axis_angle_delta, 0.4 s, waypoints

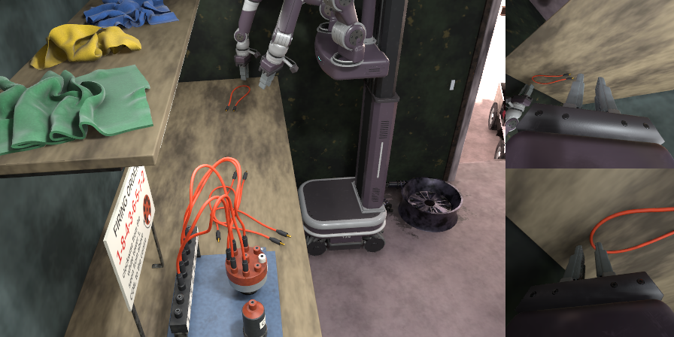R 485 -290 876, 0 0 -100, 39 92 0, 23. L 396 231 1071, 31 -25 -92, 64 77 1, 24. Base. Camera 444 1864 1831, 1 -81 -58, -100 3 -6

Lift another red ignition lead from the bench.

right position: 1.5 0.1 -2.7; rotation: 0.00 -0.01 1.00 26.4
left position: 0.0 0.0 0.0; rotation: -0.93 0.36 -0.06 0.1
base: 0.0 0.0 0.0
